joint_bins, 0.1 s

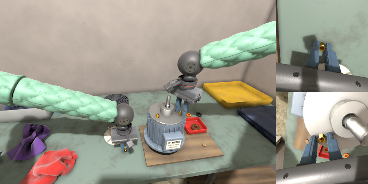R joints -12 123 12 137 111 -65 122, 504 -368 211, 0 0 -100, 95 30 0, 21. L joints 102 13 -114 117 91 -66 88, 554 -128 16, 0 0 -100, 23 97 0, 12. Torso joints 624. Camera 145 -37 568, 81 -31 -50, -36 -93 0

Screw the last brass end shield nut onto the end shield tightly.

125 124 133 127 126 123 88 47 128 128 128 128 128 128 128 0 128
